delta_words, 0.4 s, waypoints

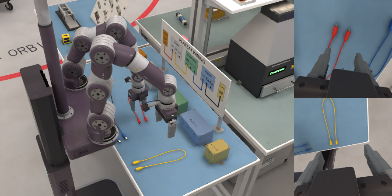R 89 1033 974, 0 100 0, 44 0 -90, 94. L -31 1254 1328, -1 100 1, -87 0 -50, 56. Base. Camera 1349, 1 67 74, 100 -1 0

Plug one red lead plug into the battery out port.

R right 0 tipaway 0 L right 10 down 32 near 18 cw 10 tipright 1 B500500500
